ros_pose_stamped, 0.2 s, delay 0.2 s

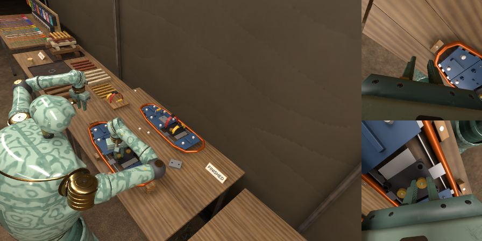R 414 -32 876, 0 0 -100, -90 44 0, 23. L 453 370 952, 0 1 -100, 34 -94 -1, 29. Base. Camera -77 -744 1829, 64 45 -62, 65 -75 12
right_pose: {position: {x: 0.4138, y: -0.0323, z: 0.8756}, orientation: {x: 0.529, y: -0.849, z: 0.002, w: 0.000}}
right_gripper: {position: 0.0233}
left_pose: {position: {x: 0.4525, y: 0.3701, z: 0.9525}, orientation: {x: -0.985, y: -0.171, z: 0.001, w: 0.004}}
left_gripper: {position: 0.0293}
base: {forward: 0.0000, left: 0.0000, turn_left: 0.000}

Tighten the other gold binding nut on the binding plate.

right_pose: {position: {x: 0.4139, y: -0.0324, z: 0.8745}, orientation: {x: 0.536, y: -0.844, z: 0.002, w: 0.001}}
right_gripper: {position: 0.0333}
left_pose: {position: {x: 0.4526, y: 0.3699, z: 0.9527}, orientation: {x: -0.985, y: -0.171, z: 0.001, w: 0.004}}
base: {forward: 0.0000, left: 0.0001, turn_left: 0.000}
